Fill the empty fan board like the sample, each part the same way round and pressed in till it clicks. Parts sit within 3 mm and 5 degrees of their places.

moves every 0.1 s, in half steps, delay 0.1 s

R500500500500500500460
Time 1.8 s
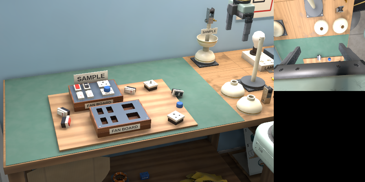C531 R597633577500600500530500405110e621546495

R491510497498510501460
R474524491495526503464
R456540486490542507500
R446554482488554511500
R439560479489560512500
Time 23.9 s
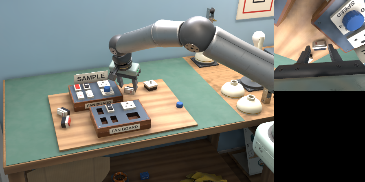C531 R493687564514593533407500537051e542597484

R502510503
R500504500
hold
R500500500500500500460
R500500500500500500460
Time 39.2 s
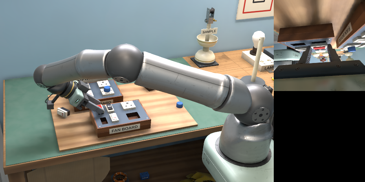C531 R468681518571567523469499595045e492605454

R506530501496500505500
hold
hold
R503512501498500501500
R500502500500500500500
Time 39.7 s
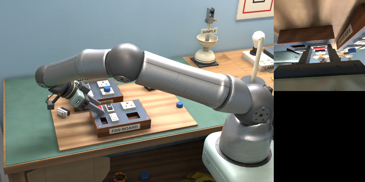C531 R468682518569568523469499595045e492604454

R500498500
R500496500
hold
hold
R500496500500500500512
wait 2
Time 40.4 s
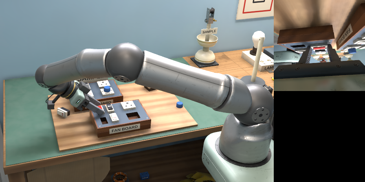C531 R468682518569568523469499595056e493604454

hold
hold
hold
R497472499
R486448500499494503506
R447462500496476508500
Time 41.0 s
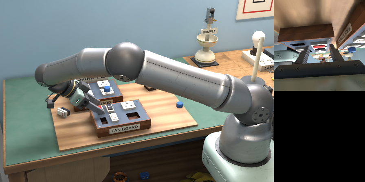C531 R468679518569568523469499595057e493603454

R406490502494460512500
R387506502491452516500
R385510502490450517500
R387512502489452515500
R399516504487456514500
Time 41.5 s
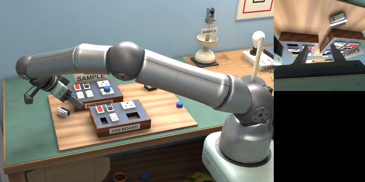C531 R444675518549578540438500578063e492604455

R432524508492468510500
R468534510496482505500
R488526508
R496510505498498501500
hold
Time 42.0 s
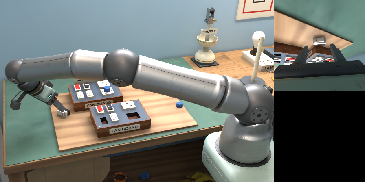C531 R428681520533583545420500560063e490611460

hold
hold
R506518505
R510536510500498500500
R511540512502498499500
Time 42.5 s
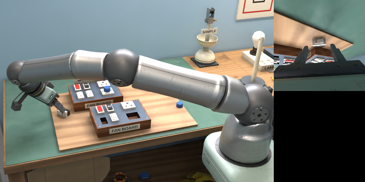C531 R429684521532584544420499560063e490611460

R510536510502498499500
R507530510
R506520508
R502508503
R500502500
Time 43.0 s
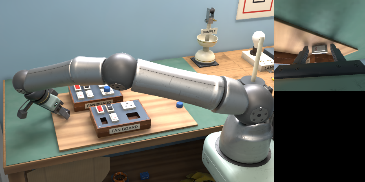C531 R431692523532583545419499559063e489614460

R500500500500500500460
R500500500500500500460
R500500500500500500460
R500502500500500500490
R500502500500500500490
R500502500500500500490
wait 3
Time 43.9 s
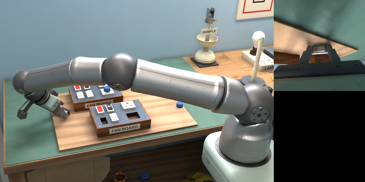C531 R431692523532583546419499559045e489614460

hold
R514490493488506508500
R531476486476514519500
R544462479467520530500
R551456472459522536500
R556452471458524538500
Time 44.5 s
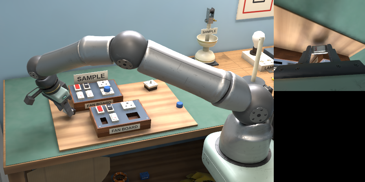C531 R438687519521594525426499568045e495598461

R556452471461526542500
R557454470462526543500
R558454472465524544500
R556454471466524546500
R557454470467524547500
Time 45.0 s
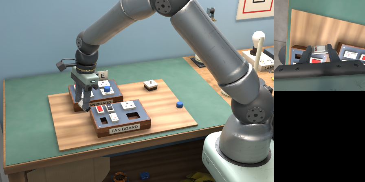C531 R454674511481598489445499584045e520566471

R557454470471524549500
R556462471474524550500
R552494474479522546500e572478533
R543526478482518541500e530500543
R528544488489512527500e491514543
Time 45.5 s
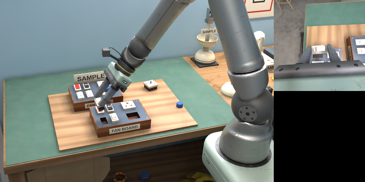C531 R469667503437574477466500594045e548552480

R511550498496506512500e469522536
R500538500
R500516500
R500502500
hold
